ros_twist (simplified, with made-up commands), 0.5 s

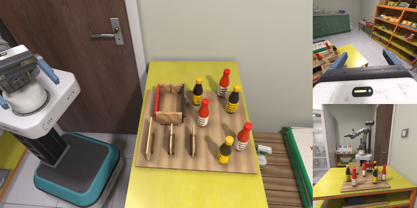R 423 -154 1256, 88 -37 -29, -34 -93 16, 110. Base. Camera 842 -364 1600, -28 58 -77, 93 35 -7

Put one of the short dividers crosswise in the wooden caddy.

twist: {linear: {x: 0.001, y: 0.000, z: 0.000}, angular: {x: 0.00, y: 0.00, z: 0.00}}
gripper: {position: 0.110}
cmd_vel: {linear: {x: 0.124, y: 0.000}, angular: {z: 0.000}}
